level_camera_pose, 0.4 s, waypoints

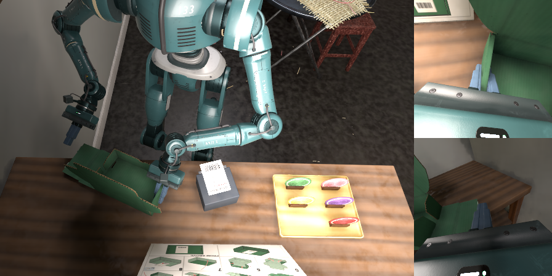R -454 874 488, -38 34 -86, -91 0 41, 0. L -121 912 298, -28 78 -57, -92 -3 40, 9. Base. Camera 939, 4 86 51, 100 -5 0
R386719372462534414409500541000 L470728325472578443408497540009 B500500500

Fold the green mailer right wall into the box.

R393730367462535414408500540000 L471728324462575446410484541005
